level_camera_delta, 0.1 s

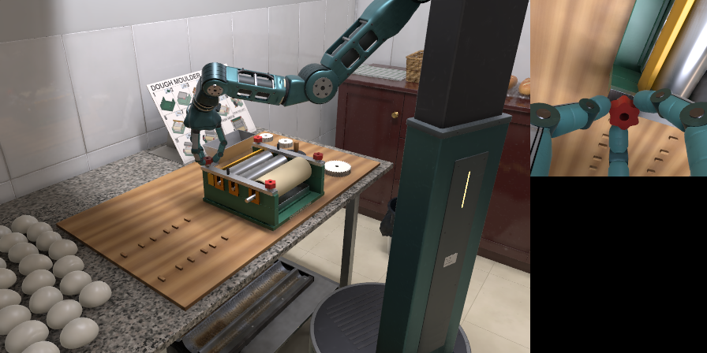R -172 490 1114, 0 100 0, 65 0 -76, 25, tips 0 -17 152, 21 12 154, -17 10 151. Base. Camera 644, -1 44 90, 100 1 0

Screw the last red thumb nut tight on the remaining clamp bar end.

R491496484500499501502t500497500i497498498m497502500 B500500500
